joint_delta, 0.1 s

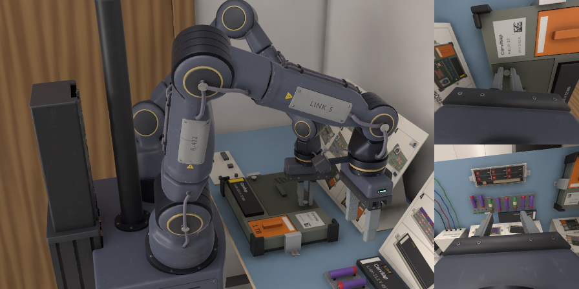R joints 8 4 -4 105 -21 67 -4, 375 -342 242, 0 0 -100, 0 100 0, 60. L joints -25 48 1 103 -29 42 128, 426 24 62, 0 0 -100, -98 19 0, 14. Torso joints 538. Base. Camera -84 -1099 845, 21 87 -45, 97 -25 -3

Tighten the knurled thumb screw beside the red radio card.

R499498501498500503500500 L559501579503423526259486 T498 B500500500
